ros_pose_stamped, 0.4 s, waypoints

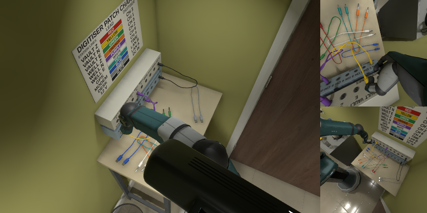R 306 613 1107, 65 53 -55, -63 -2 -77, 12, tips 18 27 106, 18 66 107, 7 43 73. Base. Camera -107 192 2004, 49 29 -82, 46 -89 -4
pose: {position: {x: 0.3065, y: 0.6128, z: 1.1073}, orientation: {x: -0.706, y: 0.525, z: -0.118, w: 0.460}}
gripper: {position: 0.0121}
thumb: {thumb_x: 0.0176, thumb_y: 0.0275, thumb_z: 0.1063}
index: {index_x: 0.0176, index_y: 0.0659, index_z: 0.1074}
middle: {middle_x: 0.0066, middle_y: 0.0432, middle_z: 0.0727}
base: {forward: 0.0000, left: 0.0000, turn_left: 0.000}

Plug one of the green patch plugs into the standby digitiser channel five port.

pose: {position: {x: 0.3011, y: 0.6058, z: 1.1112}, orientation: {x: -0.707, y: 0.526, z: -0.119, w: 0.458}}
gripper: {position: 0.0118}
thumb: {thumb_x: 0.0176, thumb_y: 0.0277, thumb_z: 0.1062}
index: {index_x: 0.0174, index_y: 0.0660, index_z: 0.1073}
middle: {middle_x: 0.0066, middle_y: 0.0434, middle_z: 0.0744}
